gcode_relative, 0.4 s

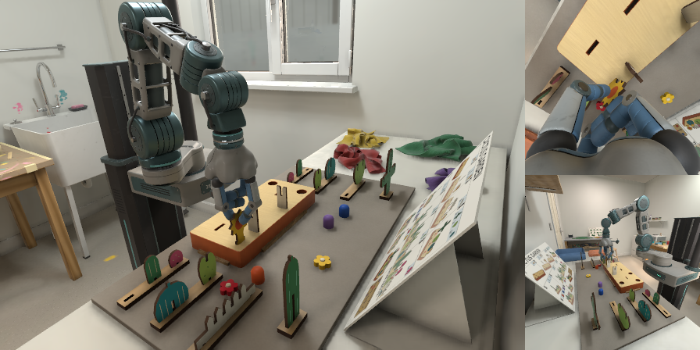R 443 -222 127, -1 1 -100, 100 -5 -1, 17, tips 0 -18 158, -23 0 96, 0 18 157, 16 0 126. Base. Camera 839 -701 477, -51 76 -39, 84 53 -6

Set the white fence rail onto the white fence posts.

G91 G1 X6.3 Y-11.7 Z34.6 A0.0 B0.0 C0.0 S17.0
